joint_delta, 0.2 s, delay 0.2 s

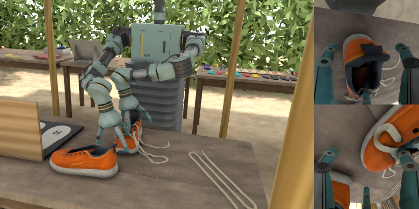R joints 57 9 -51 61 95 -109 -32, 589 -28 42, -3 30 -95, -25 92 29, 142, tips 0 -82 146, 72 41 146, -71 41 147. L joints 79 0 -105 92 117 -113 77, 402 -17 48, -1 29 -96, -57 79 24, 142, tips 0 82 146, 71 -41 147, -72 -42 146. Torso joints 392. Base. Camera 1478 314 535, -93 -19 -32, -22 97 5

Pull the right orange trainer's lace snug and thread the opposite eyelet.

R497501499505495503502500t500500500i499500501m500500500 L499500501497501500497500t500501500i500500500m502501501 B500500500
